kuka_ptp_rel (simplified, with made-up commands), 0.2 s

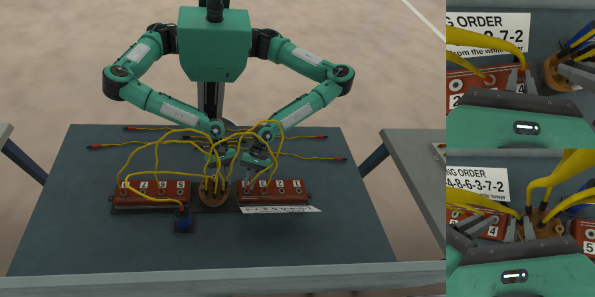R joints 100 15 -108 92 57 -56 75, 714 43 129, 65 20 -73, 31 -95 0, 14. L joints 101 38 -114 103 49 -45 71, 717 137 104, 68 -22 -70, -30 -96 2, 15. Torso joints 574. Base. Camera 1135 -39 945, -58 8 -81, 4 100 7

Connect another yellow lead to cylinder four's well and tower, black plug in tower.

R: PTP_REL {A1 -0.64, A2 -0.22, A3 -0.10, A4 -0.68, A5 0.59, A6 0.18, A7 -0.64}
R: GRIP(0.1)
L: PTP_REL {A1 -0.99, A2 -0.28, A3 -0.13, A4 -0.62, A5 -0.48, A6 0.12, A7 -0.03}
L: GRIP(0.0)
